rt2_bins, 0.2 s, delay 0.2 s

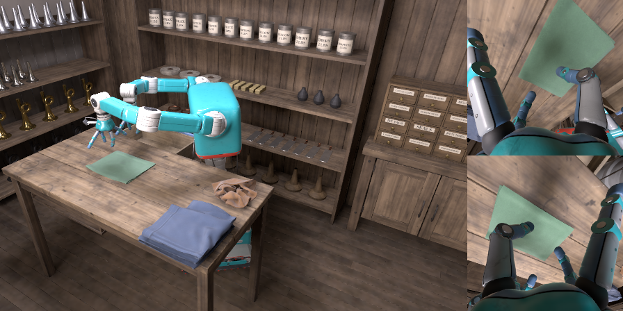R 440 71 976, 0 0 -100, -62 79 -1, 50, tips 0 -32 123, 96 0 109, 0 32 123, -95 0 110. L 547 205 979, 0 0 -100, 63 -78 0, 50, tips 0 31 123, 96 0 109, 0 -32 123, -96 0 108. Base. Camera 222 1745 1774, -16 -85 -50, -99 17 3

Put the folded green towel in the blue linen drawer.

0 129 128 128 128 128 128 153 128 128 128 128 128 128 128 128 128 128 128 128 128 128 128 128 128 128 154 128 128 128 128 128 128 128 128 128 128 128 128 129 128 126
